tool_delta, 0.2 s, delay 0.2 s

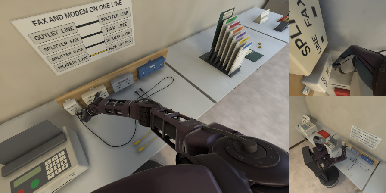R -380 597 301, -99 11 13, 9 98 -15, 0, tips 8 33 104, 13 48 107, 6 38 52, -9 36 47, -19 36 43. Base. Head -19 55. Camera 656, 0 82 57, 100 0 0

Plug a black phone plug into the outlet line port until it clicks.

R494499496500500500500t507517493i504477490m500500500r500500500l500500500 B500500500
